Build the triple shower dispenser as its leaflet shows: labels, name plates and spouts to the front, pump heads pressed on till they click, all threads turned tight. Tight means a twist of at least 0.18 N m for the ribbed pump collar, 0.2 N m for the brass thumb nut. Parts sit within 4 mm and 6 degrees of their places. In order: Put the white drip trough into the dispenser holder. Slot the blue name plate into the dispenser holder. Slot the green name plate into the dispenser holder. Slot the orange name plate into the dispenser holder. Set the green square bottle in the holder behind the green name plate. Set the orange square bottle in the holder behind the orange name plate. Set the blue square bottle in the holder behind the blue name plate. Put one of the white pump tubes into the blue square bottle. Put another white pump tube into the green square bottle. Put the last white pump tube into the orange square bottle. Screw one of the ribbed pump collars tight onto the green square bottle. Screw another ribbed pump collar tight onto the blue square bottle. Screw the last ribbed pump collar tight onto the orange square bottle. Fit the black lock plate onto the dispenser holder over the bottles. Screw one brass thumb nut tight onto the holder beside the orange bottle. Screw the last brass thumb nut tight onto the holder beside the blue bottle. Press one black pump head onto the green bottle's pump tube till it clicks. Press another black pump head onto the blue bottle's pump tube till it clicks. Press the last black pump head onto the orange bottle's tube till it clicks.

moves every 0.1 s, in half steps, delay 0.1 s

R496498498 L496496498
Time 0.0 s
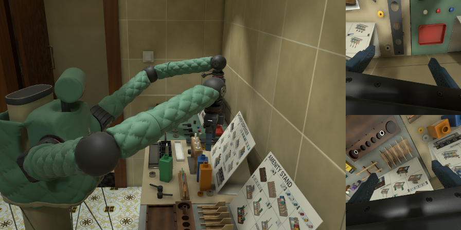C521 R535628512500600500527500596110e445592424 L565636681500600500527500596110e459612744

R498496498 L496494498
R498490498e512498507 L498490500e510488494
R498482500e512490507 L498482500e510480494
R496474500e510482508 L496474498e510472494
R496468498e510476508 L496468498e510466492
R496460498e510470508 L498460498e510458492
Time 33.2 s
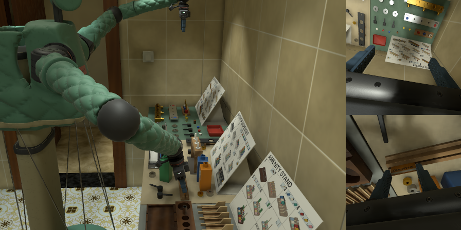C521 R512697539526597501496500600051e457575440 L516545765500600500496500600110e395521793

R511460562e554488545
R516468593e575498567
R515476609e582510580
R512480620e584514590
R504484622e583516598
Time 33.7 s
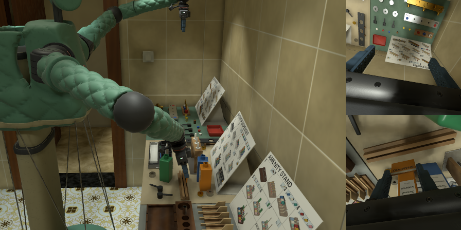C521 R515687557525597501496501600051e469572451 L516545766500600500496500600110e395521793

R494486620e575520597
R488486619e569522599
R482486619e565520603
R478486621e563518611
R472490621
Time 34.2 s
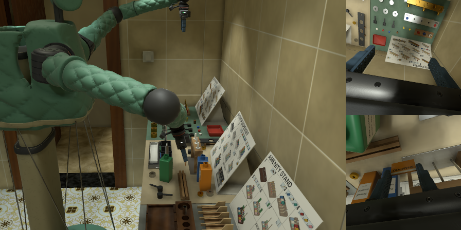C521 R514684588525597501496501600051e487576475 L516544765500600500496500600110e395521793

R468492620
R460492618502500500500
R453492612
R447492609
R441494609
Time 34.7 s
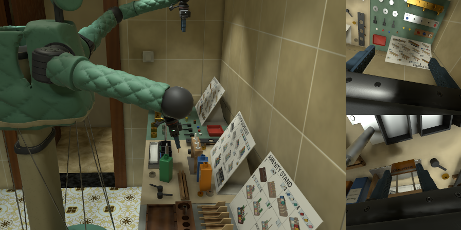C521 R506683620525597501496500600051e499582502 L516545766500600500496500600110e395521793

R437496605
R433500599e516528617
R425504598
R430508583
R445522559
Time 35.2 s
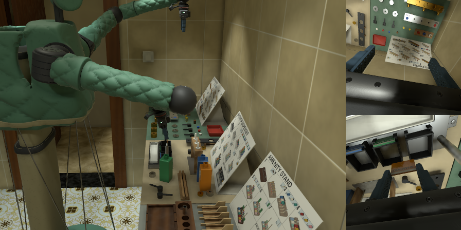C521 R489683647526597501496500600051e504589531 L516545766500600500496500600110e395520793

R463532532
R481526513
hold
hold
R498496498500502500500
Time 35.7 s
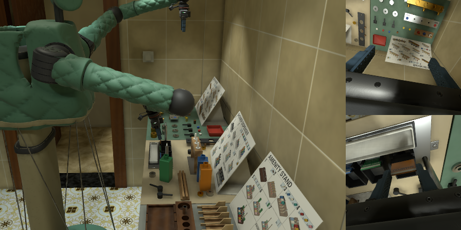C521 R481688656526597501496500600051e503596542 L516544765500600500497500600110e396520793

hold
hold
R498516498500498498500
R498534498
R496542498
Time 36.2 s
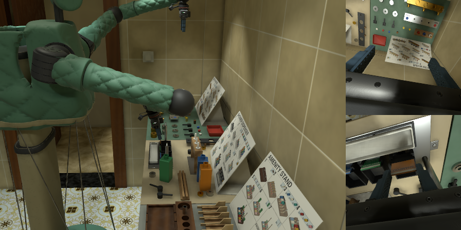C521 R481689657526597501496500600051e503596542 L516545766500600500496500600110e395520793

R498536498
R498528498
R498514498
hold
hold
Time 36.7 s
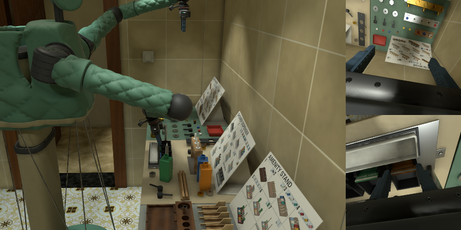C521 R481698656526596501496500600051e502601543 L516545765500600500497500600110e396520793

hold
hold
R500500498500500500510
R500500498500500500507
hold
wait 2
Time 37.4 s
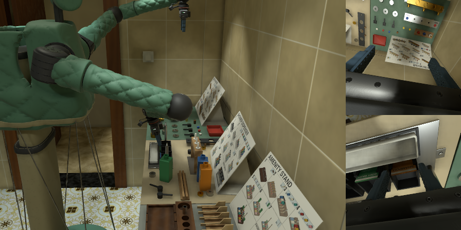C521 R481698656526596501496500600058e502601543 L516544765500600500496500600110e396520793

hold
R500484496500504500500
R500454494500510500500
R499424480500526504500
R500408452500550508500
R504412424502568508503
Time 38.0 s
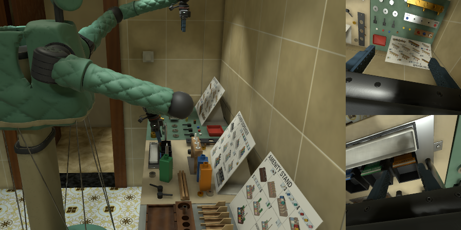C521 R481690655525597499505500600058e503598541 L516545766500600500497500600110e396520793

R507424400502574508500
R509442387504574510500
R512452381504576510500
R512460379506576508500
R510464379506576506500
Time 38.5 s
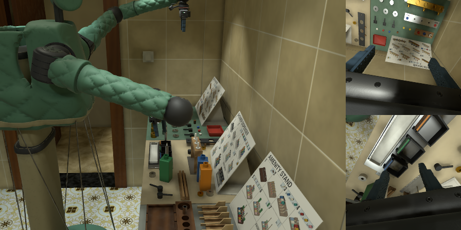C521 R483673634514598490558500582061e499597514 L516544765500600500497500600110e396520793

R510468377506578506503
R512472377508578506500
R512476377510576504500
R512482379508574502500
R514486377508574500500
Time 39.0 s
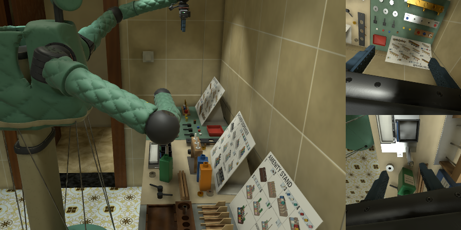C521 R487665600501600493598500519064e484598478 L516544765500600500496500600110e395521793

R513492385508570500500
R512506405508560498503e426492413
R509526436506542498500
R504530468502522498500
R499518488500510500500
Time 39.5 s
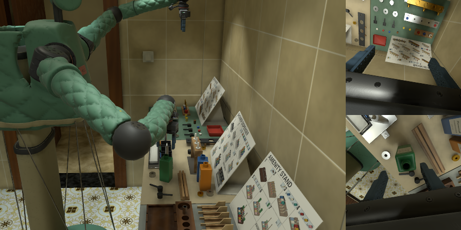C521 R490665574500600500593500463067e464596451 L516544765500600500496500600110e395521793

hold
R498498498
hold
hold
hold
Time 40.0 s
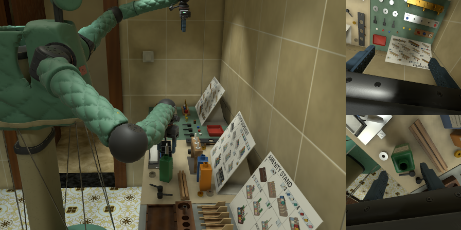C521 R491668572500600500591500459067e462597450 L516545766500600500497500600110e396521793

hold
hold
R500524500500498500500
R498550500
R496558498500498500500
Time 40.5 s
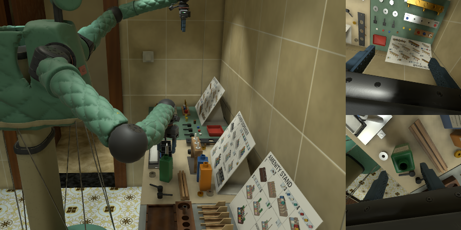C521 R491669572500600500592500460067e462598451 L516544765500600500497500600110e395520793

R498552496
R500546496
R496544498500500500460
R498528498500500498460
R498508500502500498460
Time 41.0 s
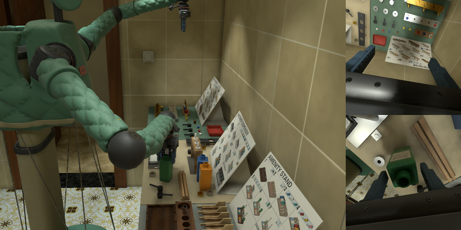C521 R491683572499600500592500461067e460605452 L516544765500600500497500600110e395521793

R498498498502500500460
R498496498500500500490
R498496498500500500490
R496494500500498500490
R492476502500492500500
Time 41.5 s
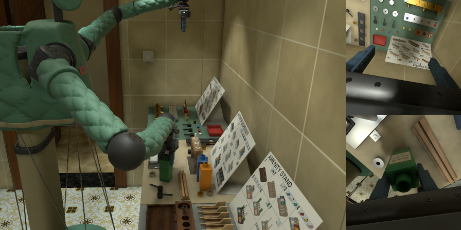C521 R491685572500600500592500461052e460605452 L516545765500600500496500600110e395521793

R484456511500480500500e520478509
R466450534500458500500e535480524
R447454559500436500500e550488546
R440460581500422500500e565494567
R446464595500416500500e576494584
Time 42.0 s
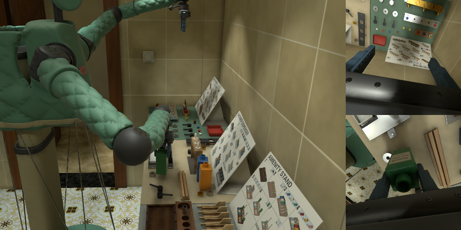C521 R484677579500600500599500488052e466602456 L516544765500600500496500600110e395521793

R459468602500414500500e583492602
R469470610502410500500e583488612
R489472609502412502500e578482616
R505474610500414500500e576474621
R523478607500414500500
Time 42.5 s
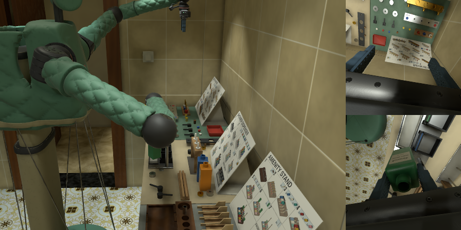C521 R475669606500600500578500562052e486599482 L516545766500600500496500600110e396520793

R539482604500412500500
R555488596502414500500
R560498583502420500500
R547516556502440500500
R527528527500464498500
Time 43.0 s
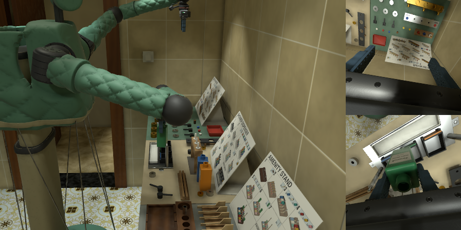C521 R486667633499600500513500599052e500591509 L516545766500600500496500600110e395520793

R512524507500482498500
hold
hold
hold
R498516498
